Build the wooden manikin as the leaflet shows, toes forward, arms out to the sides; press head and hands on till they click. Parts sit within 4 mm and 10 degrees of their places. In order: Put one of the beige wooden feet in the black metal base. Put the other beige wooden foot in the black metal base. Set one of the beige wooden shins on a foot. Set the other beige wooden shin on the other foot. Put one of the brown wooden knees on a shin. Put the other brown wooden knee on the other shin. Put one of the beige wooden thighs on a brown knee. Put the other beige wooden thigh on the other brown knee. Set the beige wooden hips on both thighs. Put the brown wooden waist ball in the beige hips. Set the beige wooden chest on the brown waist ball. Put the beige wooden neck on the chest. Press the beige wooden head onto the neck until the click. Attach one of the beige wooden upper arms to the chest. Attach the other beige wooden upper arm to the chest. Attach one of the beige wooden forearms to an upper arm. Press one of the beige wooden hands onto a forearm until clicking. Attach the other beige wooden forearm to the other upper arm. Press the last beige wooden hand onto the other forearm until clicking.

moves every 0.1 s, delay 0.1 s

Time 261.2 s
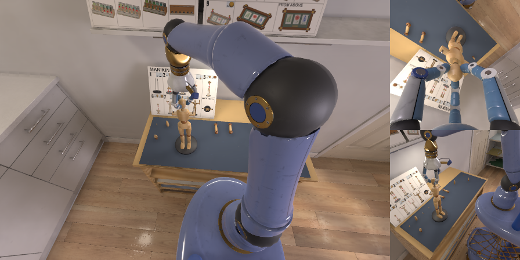C556 R488611357498600506400499496024t500481646i516511646m481511646e527534283

R500507500t499526485
R499508500t499526485m531483479
R499510500500500500500t499525485
R499509500t498525485
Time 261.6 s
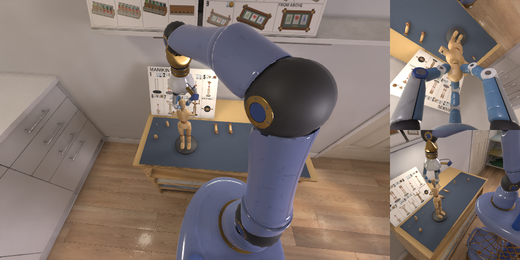C556 R488612357498600506400498496023t500482646i516511645m482511646e527534283

R500508500t498525486m532483479
Rt498525486
Ri470480477m531481477
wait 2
R499505501
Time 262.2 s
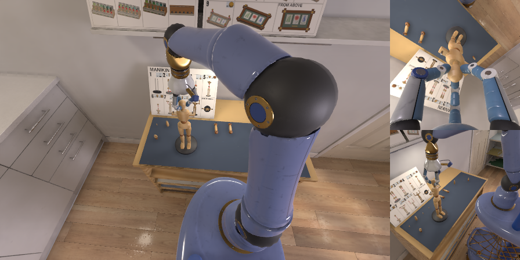C556 R488613357498600507400498496023t500482645i515511645m481511646e527534283

R499503501
R499501501
R499499500
hold
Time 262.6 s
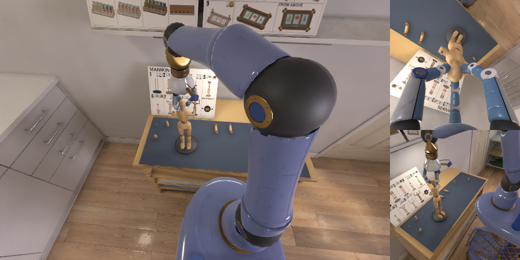C556 R488612357498600506400499496023t500482646i515511645m481511646e527534283

hold
Rt500521489i475483484m526486484
Rt500519491i478485487m523487487
Ri478485486
Rm523487486
